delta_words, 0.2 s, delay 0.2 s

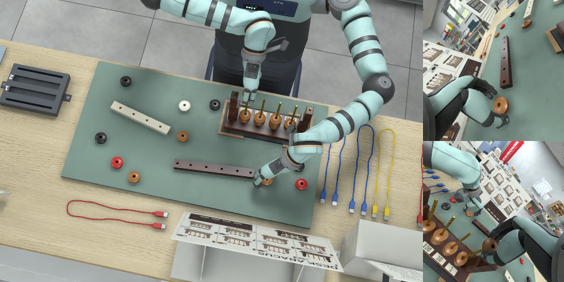R 156 1534 818, 0 100 0, -21 0 -98, 25, tips 12 19 104, 18 56 105, 3 58 105. L 214 1697 628, 0 100 0, 89 0 46, 45, tips 13 -11 105, 18 -69 106, 4 -68 106. Base. Camera 2583, 3 92 40, 100 -3 0

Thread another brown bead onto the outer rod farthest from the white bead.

R down 37 close 15t502516496i499492498m500493498 L down 10 tipaway 0 close 15t500493500i500509500m500509500 B500500500
